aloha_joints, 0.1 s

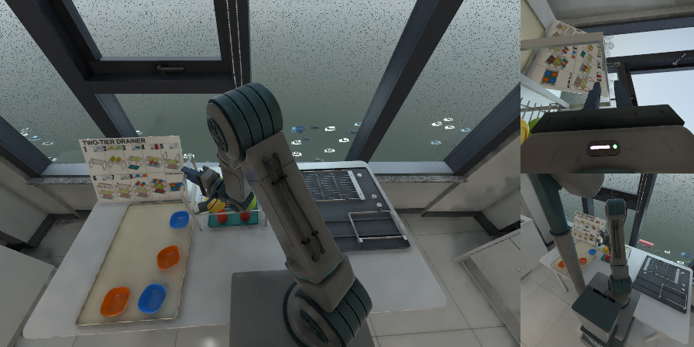R joints -38 37 -6 134 -25 -83 97, 473 376 276, 53 85 0, 0 0 100, 24. Torso joints 531. Base. Camera 2 146 791, 66 -4 -75, -6 -100 0
[-0.662, 0.638, -0.107, 2.347, -0.439, -1.454, 1.697, 0.22, 0.531, 0.000, 0.000, 0.000]

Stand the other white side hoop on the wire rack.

[-0.653, 0.628, -0.110, 2.372, -0.451, -1.470, 1.692, 0.22, 0.532, 0.000, 0.000, 0.000]
